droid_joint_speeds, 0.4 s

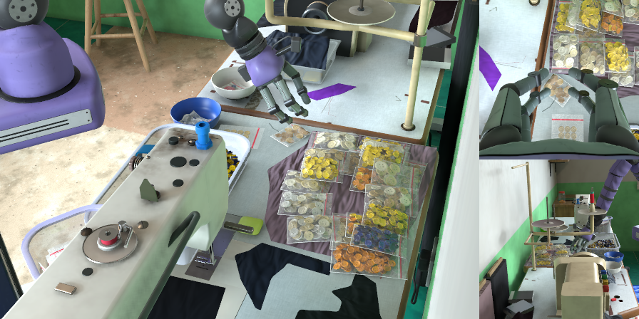R joints -6 43 -30 128 -22 -20 136, 526 -202 831, 45 -31 -84, -57 -82 0, 30, tips 18 -23 147, 18 23 147, -18 23 146, -18 -23 146. Torso joints 540. Camera 9 -1165 1532, 30 74 -60, 91 -40 -5

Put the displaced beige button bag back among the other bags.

[0.01, 0.16, 0.01, -0.02, 0.08, -0.13, -0.02, 0.77, 0.000, 0.003, 0.000, 0.000, 0.000, 0.000, 0.000, 0.000, 0.000, 0.000, 0.000, 0.000, 0.000]
